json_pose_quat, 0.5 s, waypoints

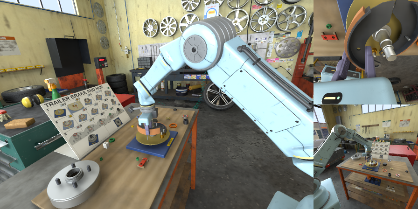R 636 71 115, 0 -1 -100, 65 -76 0, 33. Base. Camera 137 382 451, 76 -55 -36, -61 -79 -8
{"arm": {"position": [0.636, 0.071, 0.115], "rotation": [0.003, 0.939, 0.344, -0.002], "gripper": 0.033}, "base": [0.000, 0.000, 0.000]}

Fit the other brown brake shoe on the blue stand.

{"arm": {"position": [0.637, 0.073, 0.097], "rotation": [0.003, 0.939, 0.343, -0.002], "gripper": 0.020}}
